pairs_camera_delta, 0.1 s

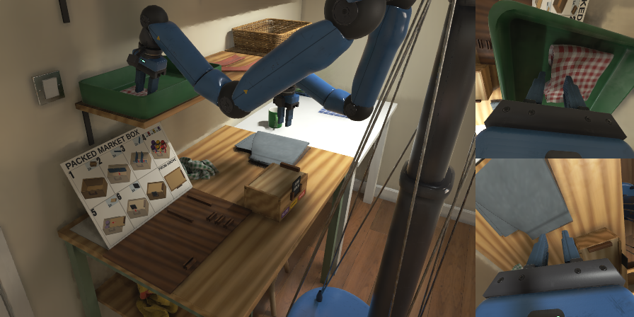R 191 -150 1535, -1 88 48, 68 36 -64, 30. L -283 -206 1152, -25 76 59, -82 -50 29, 37. Base. Camera 815, 0 -88 -48

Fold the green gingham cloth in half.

R: position x=+0 y=+0 z=+0 | L: position x=+6 y=-12 z=-9 rotation rx=+1.0 ry=-1.0 rz=+1.7 grip=-3 | base forward=+0 left=+0 turn_left=+0.0
